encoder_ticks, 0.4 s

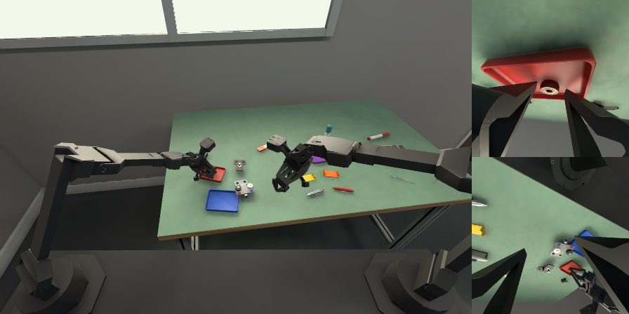R joints 47 4 106 1 52 0, 345 -157 155, 20 23 -95, -73 68 1, 66. L joints 37 38 89 4 14 -7, 536 104 20, 49 -39 -78, 65 76 3, 38. Camera -124 0 712, 73 0 -68, 0 -100 0
2587,2095,3259,2056,2637,2051,66,2471,2484,3056,2088,2211,1968,38

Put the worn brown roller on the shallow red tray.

2587,2095,3259,2056,2637,2051,66,2471,2454,3068,2098,2224,1958,43
